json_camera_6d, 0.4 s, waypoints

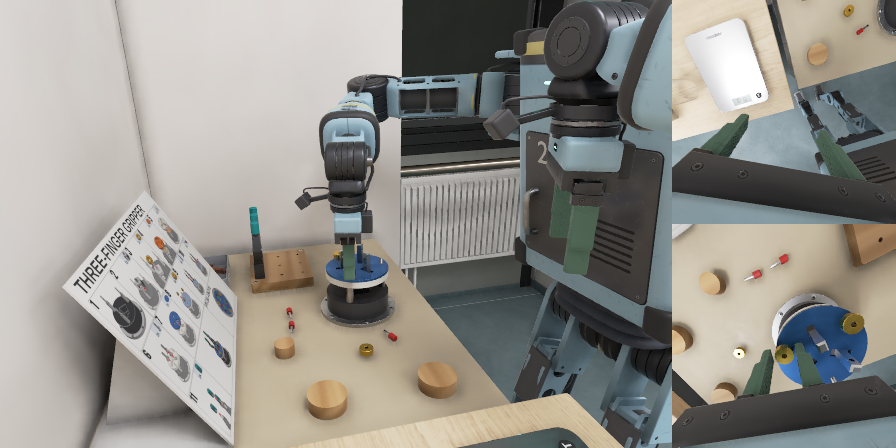R 26 86 838, 4 94 33, 3 -33 94, 31. L 258 21 487, 4 94 33, 30 -32 90, 94. Base. Camera 473, -4 -94 -33
{"right": {"position": [0.026, 0.086, 0.838], "rotation": [-0.999, 0.024, 0.043, 0.032, -0.335, 0.942], "gripper": 0.031}, "left": {"position": [0.258, 0.021, 0.487], "rotation": [-0.953, -0.068, 0.296, 0.302, -0.323, 0.897], "gripper": 0.094}, "base": [0.000, 0.000, 0.000]}

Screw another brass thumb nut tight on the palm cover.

{"right": {"position": [0.025, 0.086, 0.838], "rotation": [-0.647, 0.280, -0.710, -0.762, -0.189, 0.620], "gripper": 0.031}, "left": {"position": [0.258, 0.022, 0.488], "rotation": [-0.953, -0.058, 0.298, 0.300, -0.333, 0.894], "gripper": 0.094}, "base": [0.000, -0.001, 0.000]}
